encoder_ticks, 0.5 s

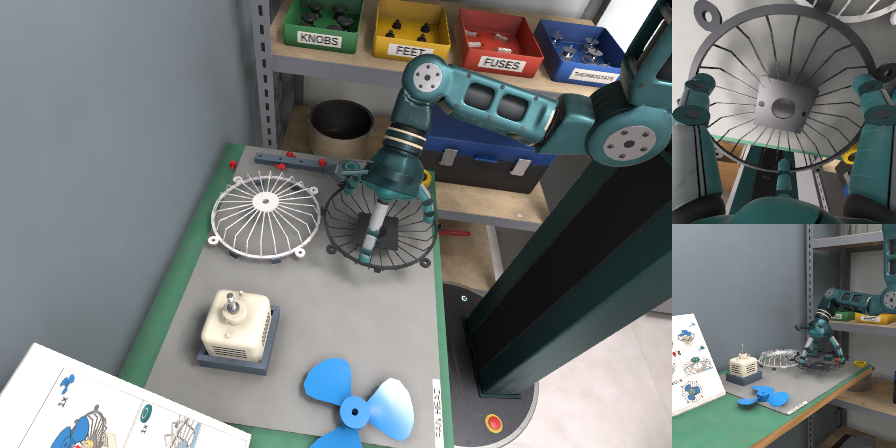R joints 17 -11 108 40 -91 97, 328 -4 66, 1 0 -100, -37 -93 0, 148, tips 0 -90 151, 77 45 150, -77 45 151. Torso joints 811. Base. Camera 448 426 578, -6 -63 -77, -100 0 8
2245,1917,3272,2500,1008,3154,148,0,-90,151,77,45,150,-77,45,151,811,0,0,2048

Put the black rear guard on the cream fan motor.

2245,1923,3380,2507,921,3228,148,0,-99,145,88,51,143,-87,51,145,811,0,0,2048
